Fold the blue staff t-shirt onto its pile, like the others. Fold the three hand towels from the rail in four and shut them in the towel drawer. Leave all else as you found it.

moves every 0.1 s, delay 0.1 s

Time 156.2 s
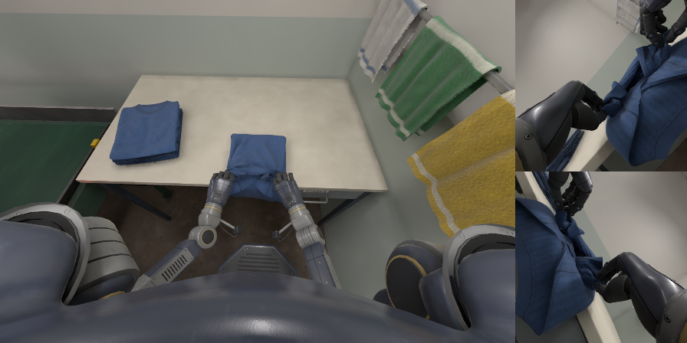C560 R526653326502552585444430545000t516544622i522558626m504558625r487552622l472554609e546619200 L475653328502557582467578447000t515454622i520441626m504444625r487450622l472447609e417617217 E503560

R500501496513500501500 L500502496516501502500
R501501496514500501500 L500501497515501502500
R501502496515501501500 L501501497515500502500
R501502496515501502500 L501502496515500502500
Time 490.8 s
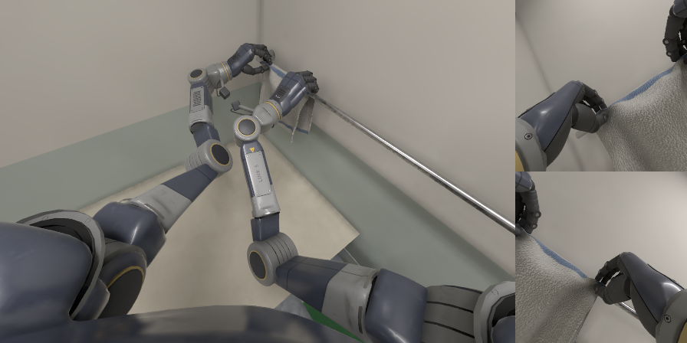C554 R537570373569542559529409530004t517540623i521559625m504560624r487557622l473559609e512610266 L511570413581541542461591484002t517458622i521441624m504441623r487443621l472441610e473588318 E509554

R500498497r500499500 L498498496t500488495r500501500
R499498496m500497499 L498498496t500487495m500503499l500501500
R499498496t501515494r500499500l500499500 L498498497
R498498496 L498497497i499510497r500501500
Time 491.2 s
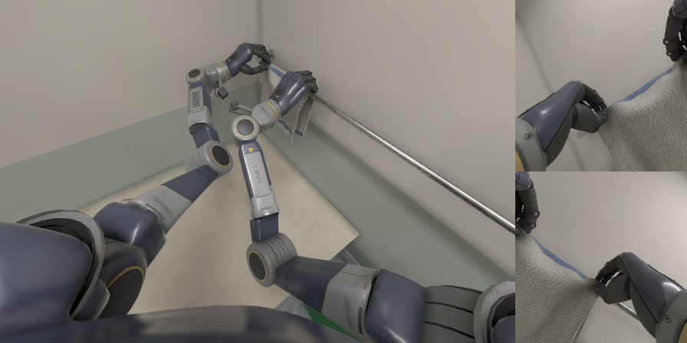C554 R536570372569542559529409530004t517541623i520559625m504560624r487556622l473558609e511610266 L510570412581542542461591484002t517458622i521441624m504441624r487444621l472441610e473588317 E509554

R498498496 L497497496l500501500
R498497496t501515494i500489496m500496499 L497498496t501487495
R498497496 L497497496r500501500
R497497496 L497497496t501486494m501503499
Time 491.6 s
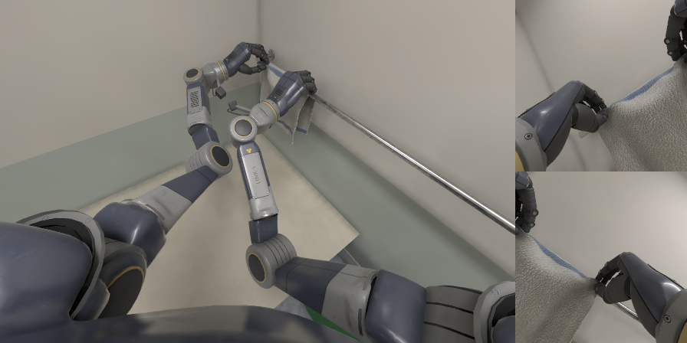C554 R535569371569542559529409530003t517541623i521559625m504559624r487555622l473557609e511610265 L508569412581542541461591484002t517458622i520442625m504441624r487445621l472443610e472589317 E509554

R497497496t500516494 L497497496i500511496l500501500
R497497496i499488496 L497497497
R499498496r500499500
Rl500499500 L500498498
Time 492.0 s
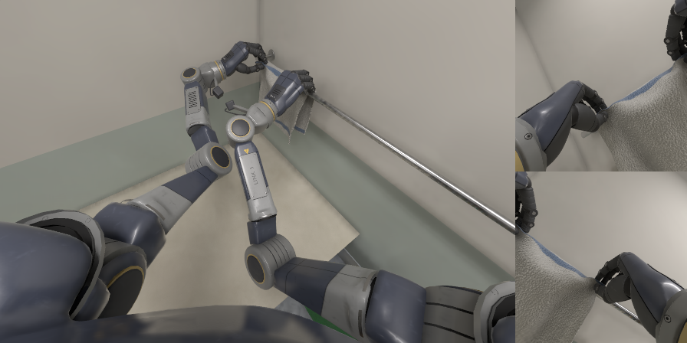C554 R534568370569542559529409530003t517541623i521560625m504559624r487555622l473557609e510610265 L506568411581542541461591484002t517458622i521442625m505441624r487445621l472444610e472589317 E509554

Rt501516493m500496499 Lm500504499
hold
hold
Ri500487496 Lt500485494r500501500
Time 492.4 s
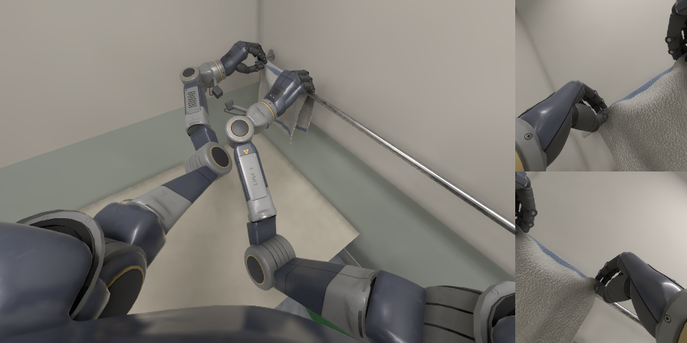C554 R534568370569542559529409530003t517541623i521560625m504559625r487554622l473556609e510610265 L506568411581542541461591484001t517458622i521442625m504442624r487445621l472444610e472589317 E509554

Rr500499500
Rt501517493m500496498l500499500
Ri499487495
Rm501495498 Li499512496l500501500
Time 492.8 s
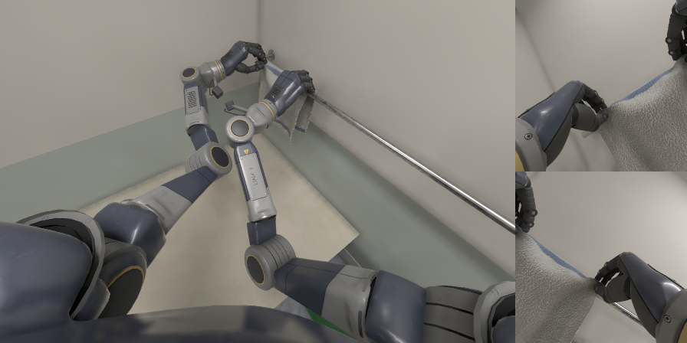C554 R534568370569542559529409530003t517541623i522559626m504558625r487553622l473555609e510610265 L506568411581542542461591484001t517458622i521441625m504442625r487446621l472444610e472589317 E509554

hold
hold
Lm500504498
hold
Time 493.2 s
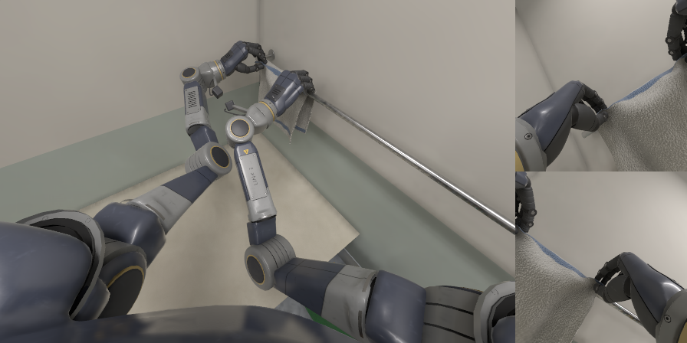C554 R534568370569542559529409530003t517541623i522559626m505558625r487553622l473555609e510610265 L506568411581542542461591484001t517458623i520442625m504442625r487446621l472445610e472589317 E509554

hold
hold
hold
hold
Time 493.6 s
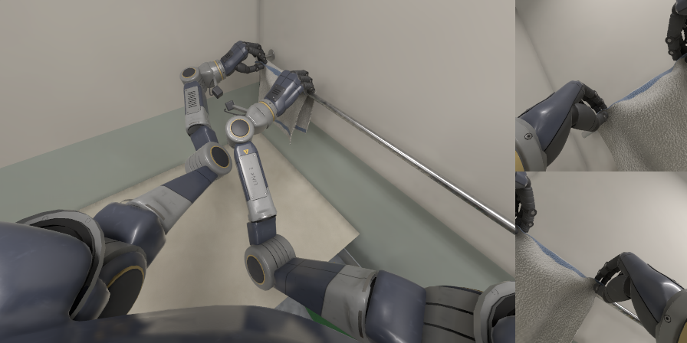C554 R534568370569542559529409530003t517541623i522559626m505558625r487553622l473555609e510610265 L506568411581542541461591484001t517458623i520442625m504442624r487446621l472445610e472589317 E509554

R500498498t501521491i498485495m500495498 L500498498t501481491i500514495m500505498
R500497498500500501500t501524488i498483493m500494497 L500496497500500501500t502478489i500516494m500506497
R499494497499500502500t501525488 L499493497499499502500t502477489
R498492495498500503500i499482493m500493497 L498491496498500503500r500501500
R497489494498500504500 L496489496498500504500i498516494m501506498
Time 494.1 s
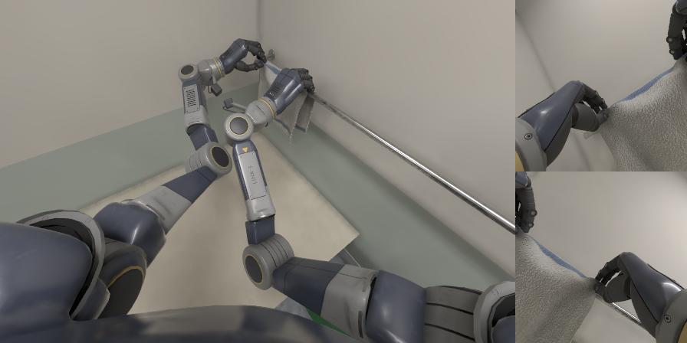C554 R533566369568544559531410531002t517541623i521559626m504558624r487553622l473555609e509609265 L506566410580544541460590483000t517458623i522442625m504443624r487446621l472445610e472589317 E509554

R496486494497500504500r500499500e487486501 L494486495498500504500l500501500
R496485493497500504500t502526488e486483501 L494485495497500504500t501477489
R496485493497500505500l500499500e487484501 L494484495497500505500t501476488i499517493r500501500
R496484493497500505500e488483502 L495484494497500505500
